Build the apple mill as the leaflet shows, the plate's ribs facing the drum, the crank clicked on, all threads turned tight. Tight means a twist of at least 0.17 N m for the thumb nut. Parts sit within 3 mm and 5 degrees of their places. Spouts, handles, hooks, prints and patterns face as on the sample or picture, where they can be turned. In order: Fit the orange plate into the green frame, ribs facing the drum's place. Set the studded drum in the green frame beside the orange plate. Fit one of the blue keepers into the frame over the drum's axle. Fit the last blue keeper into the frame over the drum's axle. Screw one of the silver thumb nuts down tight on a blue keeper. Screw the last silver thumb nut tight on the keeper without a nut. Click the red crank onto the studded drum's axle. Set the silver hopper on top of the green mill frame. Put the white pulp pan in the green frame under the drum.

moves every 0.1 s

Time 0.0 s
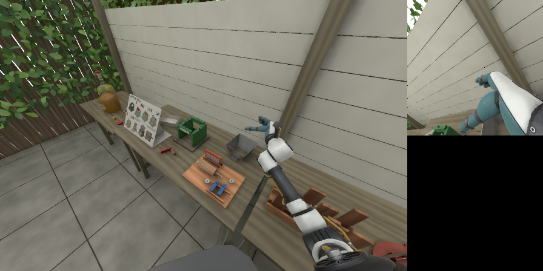C541 R568606397440524576576488564096t515488623i521606624m504606625r487607622l472604602e586620268 E485540

R499498499
R501498498
R503497495500500499500
R508495490499501498500
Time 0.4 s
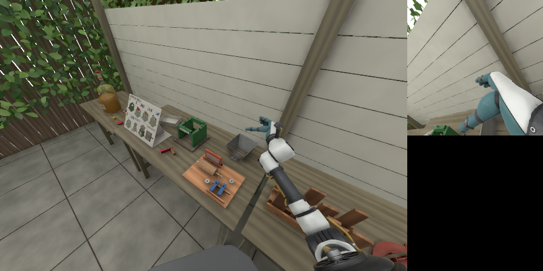C541 R569606396440525576576487564096t515488623i521606624m504606625r487607622l472604602e587620267 E485540

R512493485498501496500
R516492481497502494500
R519491479496503493500
R517491479496503493500
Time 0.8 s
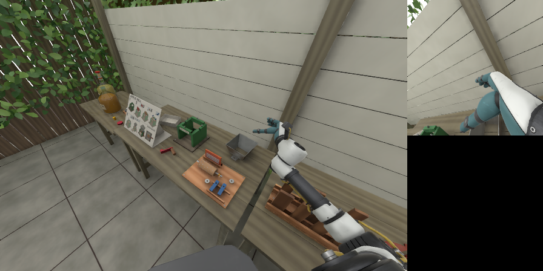C541 R577603388446534577577484562096t515488623i521606624m504606625r487607622l472604602e601610261 E485540

R514492482496502493500
R509494487496502494500
R504496493498501496500
R501497497499500498500
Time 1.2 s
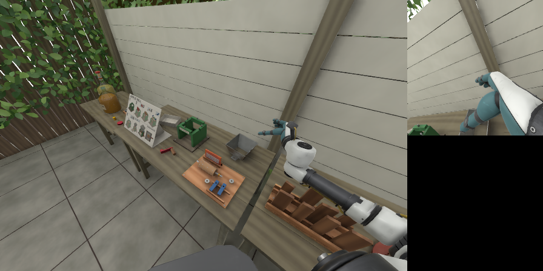C541 R580602383450541577577481561096t515488623i521606624m504606625r487607622l472604602e615591258 E485540

R500498499
hold
hold
hold
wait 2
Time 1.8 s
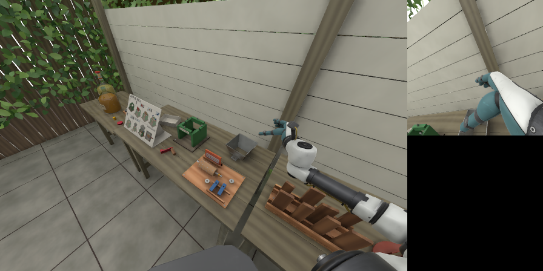C541 R581602383450541576577481561096t515488623i521606624m504606625r487607622l472604602e617586259 E485540

R497498500
hold
hold
hold
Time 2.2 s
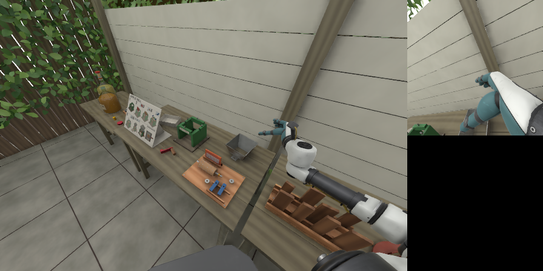C541 R580602383450541576577481561096t515488623i521606624m504606625r487607622l472604602e617587259 E485540

B503504502
B511513509
B520525517
B528535524
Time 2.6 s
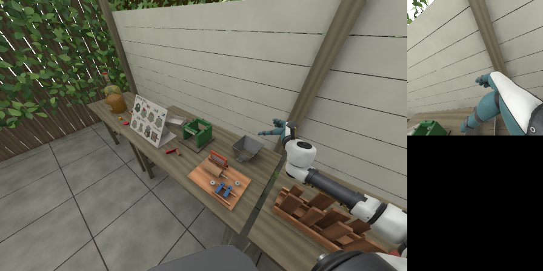C540 R579602383450541576577481561096t515488623i521606624m504606625r487607622l472604602e616587258 E485540

B533541528
R494499505 B536544530
B534542529
B528535524
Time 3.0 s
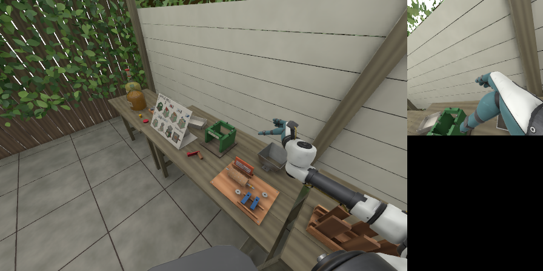C541 R580601382450542576577481561096t515488623i521606624m504606625r487607622l472604602e621587255 E485540

B519524517
B509511508
B505502504
B509498505
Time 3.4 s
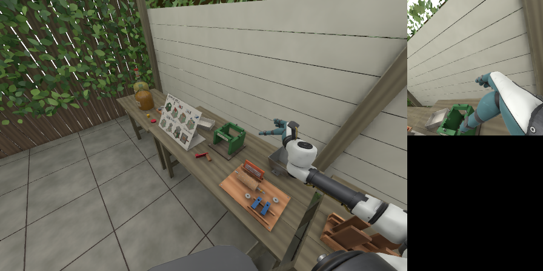C541 R581601383450541576577481561096t515488623i521606624m504606625r487607622l472604602e618587259 E485540

B519499510
B530499515
B538500518
B543500521
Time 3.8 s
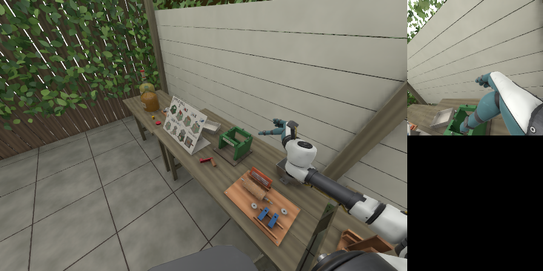C541 R580601383450541576577481561096t515488623i521606624m504606625r487607622l472604602e617588256 E485540

B545500523
B544500522
B541500521
B537500519
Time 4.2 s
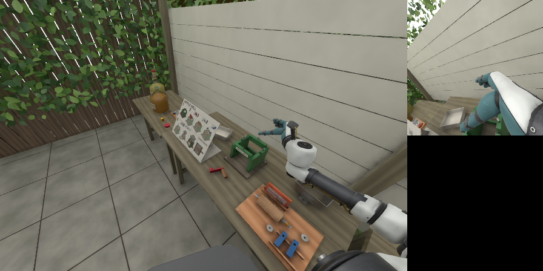C541 R580602383450541576577481561096t515488623i521606624m504606625r487607622l472604602e617587255 E485540

B531500516
B523500512
B513499507
hold
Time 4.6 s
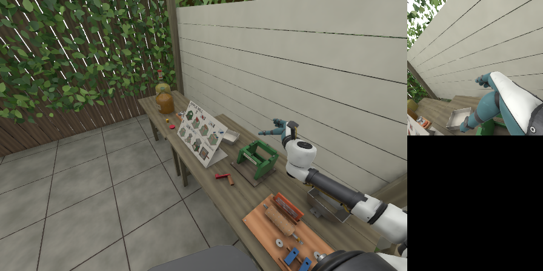C541 R580602382450541576577481561096t515488623i521606624m504606625r487607622l472604602e618587256 E485540

hold
hold
hold
hold
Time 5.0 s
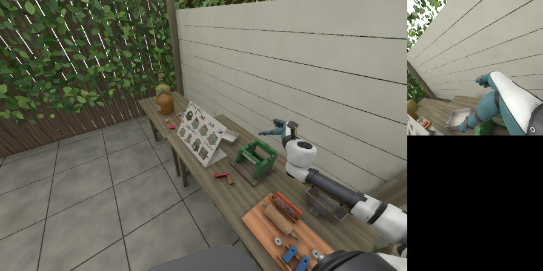C541 R580601383450541576577481561096t515488623i521606624m504606625r487607622l472604602e617587259 E485540

hold
hold
Ri501500500r500495501
Rm501500500r500472499l501485506
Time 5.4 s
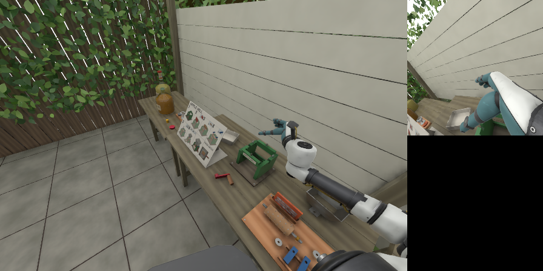C541 R580602383450541576577481561096t515488623i521606624m504606625r487606622l472604602e617587258 E485540

Ri502500500m502500500r501440477l505454502
Rr502441452l507437478
Rr505466447l506453454
Rr503492468l504481457
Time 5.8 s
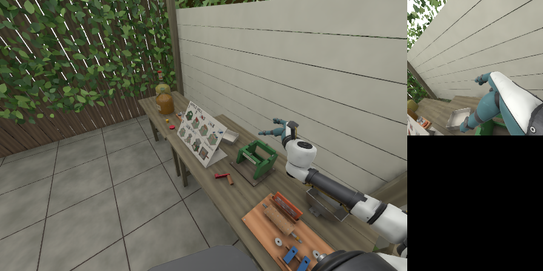C541 R580602383450541576577481561096t515488623i523606624m506606625r490539572l478537573e617587259 E485540

Rr500500492l500500479
Rr500500498l501500496
R499499500500500499500t500509501i501488501m500491500r499501498l501500497
R499501501498499497500t500512501i501485501m500488500
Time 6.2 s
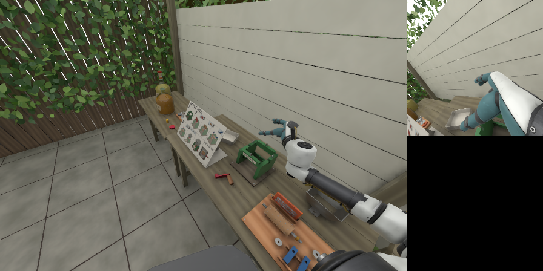C541 R580602383450541576577481561096t515490624i523602625m506604625r490540568l479538562e617587259 E485540

R499503501497498495500t500513501i500487500m500488500l500501498
R499504502495496492500t500512500i500489500m500488500
R499506503493494488500t500513500i500488500m500488500
R499508503491492485500t500512500i500488500m500488500
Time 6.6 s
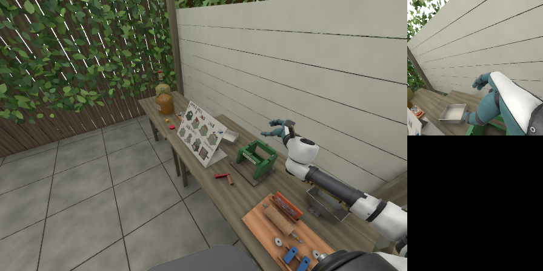C541 R581605384452554569569476568060t515509624i524582625m506586625r490541566l479539560e617587259 E485540

R497509503490490483500t500512500i500488500m501488500
R496507503490488482500t500511500i500493500m501488500
R494507502491486482500t500510500i500495500m500493500
R493506500492485483500t500502500i500496500m500495500
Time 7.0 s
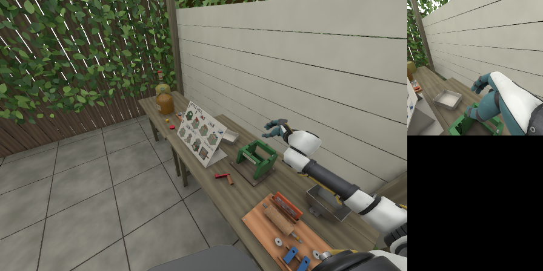C541 R580610384457574552549472582036t515521624i524573625m506573625r490541566l479539560e615589262 E485540

R493505498492484484500t500503500i500497500m500497500
R494504497493483484500t500504499i500497499m500496499r500500499l500500499
R494504496494482484500t500502500i500499500m500499500l501500500
R495504494494482484500
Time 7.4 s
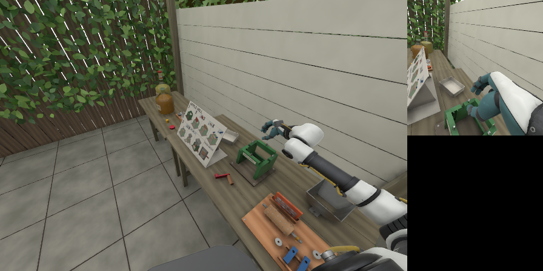C541 R577613382464587534521472594031t515524624i524570625m506570625r490541566l479539560e615587265 E485540

R496505493494482484500i500501500
R498506491495481485500
R499508490495481486500
R500508489495481486500
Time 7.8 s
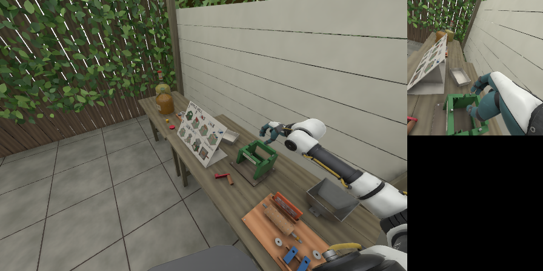C541 R578616378477595519490478597032t515523624i524570625m506571625r490541566l479539560e615585268 E485540

R500509488496480486500
R502510486496480487500
R504511485496480487500
R505512484495480488500
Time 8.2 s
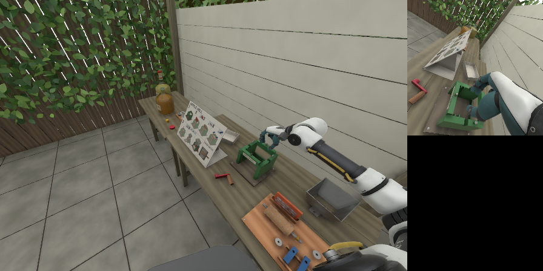C541 R580622372491599508459489591032t515523624i524570625m506571625r490541566l479539560e616582269 E485540

R505513483495479489500
R506513483496478489500
R507514482496478490500
R508515480496478491500
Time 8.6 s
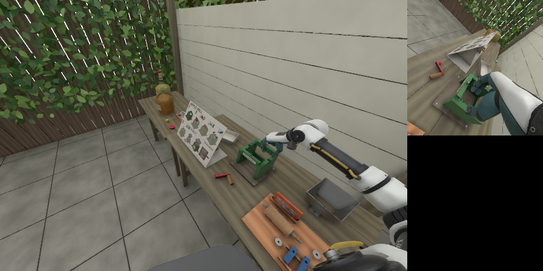C541 R583628364505600501433502574032t515523624i524570625m506571625r490541566l479539560e616582269 E485540

R509515479496478492500
R509515479496478492500
R509515479496477493500
R509516478496477495500
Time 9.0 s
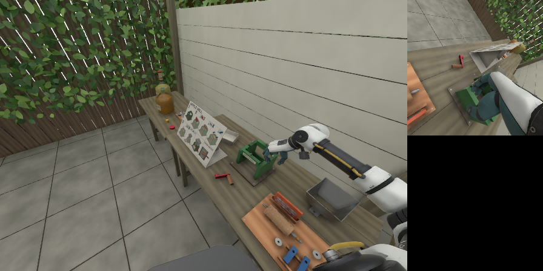C541 R588635356515599499413513548032t515523624i524570625m506571625r490541566l479539560e616580268 E485540

R510515477496477496500
R510515476496476497500
R510515476496476498500
R510516475496476499500
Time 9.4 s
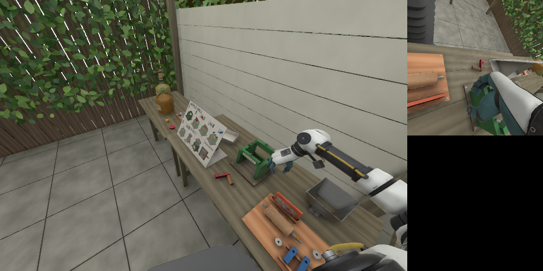C541 R592641347519598500404518519032t515523624i524570625m506571625r490541566l479539560e617580268 E485540

R510515475497477500500
R510514475497477502500
R510514473497477503500
R509514473497477504500
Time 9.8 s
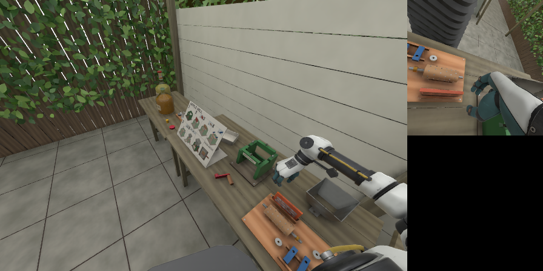C541 R596648337516599502402516485032t515523624i524570625m506571625r490541566l479539560e618579266 E485540

R510514472497477505500
R509513472497478507500
R508511473497479507500
R507509476497482506500
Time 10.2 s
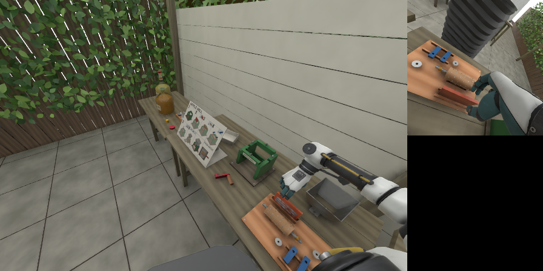C541 R600655324505600501413505451032t515523624i524570625m506571625r490541566l479539560e618580264 E485540

R505507481498486505500
R503504487499491504500
R501502492499495502500
R500499496
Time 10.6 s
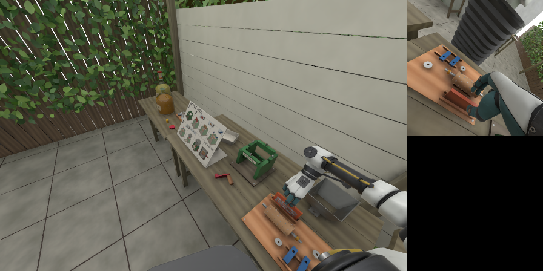C541 R602657320500600500419500442032t515523624i524570625m506571625r490541566l479539560e618581263 E485540

hold
R499498499500500500500
hold
hold
R499500500
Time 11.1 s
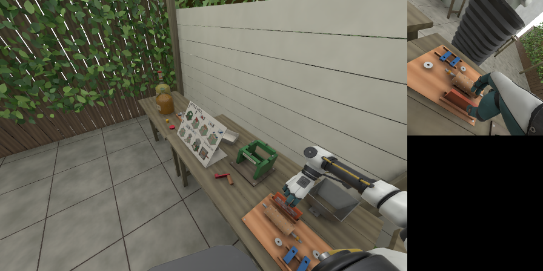C541 R602658320500600500419500441032t515523624i524570625m506571625r490541566l479539560e618581263 E485540

R499503499
R498508499
R499512499
R499514499
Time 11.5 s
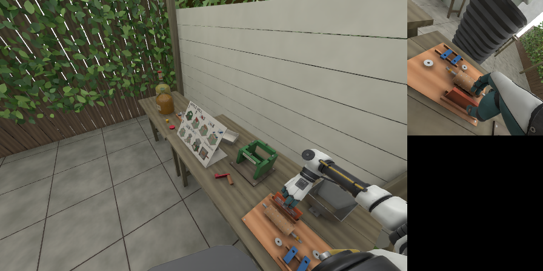C541 R602662319500600500419500441032t515523624i524570625m506571625r490541566l479539560e616586263 E485540

R499514499
R499511499
R499507499
hold
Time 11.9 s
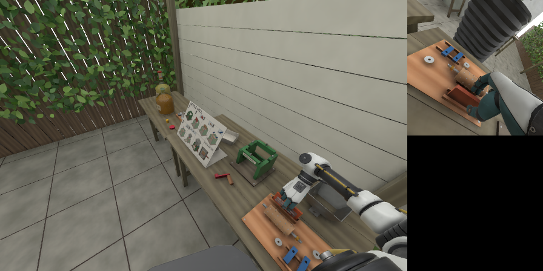C541 R602667319500600500419500441032t515523624i524570625m506571625r490541566l479539560e613592262 E485540

hold
Rt500504500i500498501m500496500
Rt500506500i500497501m500495500
Ri500496500m500495500
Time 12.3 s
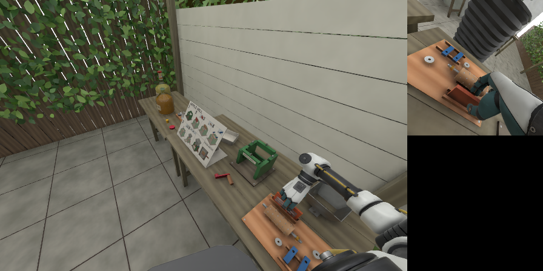C541 R602667319500600500419500441025t515527624i524568626m506567625r490541566l479539560e613592262 E485540

Rt500505500i500494500m500495500
Rt500504500i500494500m500495500
Rt500504500i500495500m500495500
Rt500504500i500494500m500495500
